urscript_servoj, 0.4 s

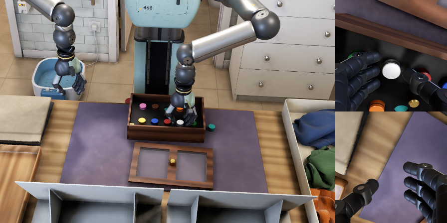R joints 119 69 -121 129 -81 5 28, 396 -339 184, 0 0 -100, -50 87 0, 35, tips 0 -27 145, 23 26 147, 0 26 147, -23 25 147. L joints 96 23 -115 113 -67 -3 -80, 429 86 80, -1 0 -100, 20 -98 0, 32, tips 0 25 144, 23 -22 147, 0 -24 147, -23 -23 147. Torso joints 765. Base. Camera 1822 -46 1314, -76 4 -65, 1 100 6
servoj([2.0747, 1.2071, -2.1086, 2.2578, -1.4072, 0.0896, 0.4904]) # right
rq_move(183) # right
set_thumb([0.000, -0.027, 0.145]) # right
set_index([0.023, 0.026, 0.147]) # right
set_middle([0.000, 0.026, 0.147]) # right
set_ring([-0.023, 0.025, 0.147]) # right
servoj([1.6769, 0.4000, -2.0000, 1.9765, -1.1772, -0.0528, -1.3956]) # left
rq_move(191) # left
set_thumb([0.000, 0.025, 0.144]) # left
set_index([0.023, -0.022, 0.147]) # left
set_middle([0.000, -0.024, 0.147]) # left
set_ring([-0.023, -0.023, 0.147]) # left
set_torso([0.765])
set_base([0.000, 0.000, 0.0000])

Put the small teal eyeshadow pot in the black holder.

servoj([2.0749, 1.2060, -2.1082, 2.2589, -1.4073, 0.0898, 0.4924]) # right
set_ring([-0.023, 0.026, 0.147]) # right
servoj([1.7234, 0.4995, -1.9545, 2.0663, -1.2355, -0.0194, -1.1692]) # left
rq_move(183) # left
set_thumb([0.000, 0.027, 0.145]) # left
set_index([0.023, -0.026, 0.147]) # left
set_middle([0.000, -0.026, 0.147]) # left
set_ring([-0.023, -0.026, 0.147]) # left
set_base([0.000, 0.000, -0.0005])
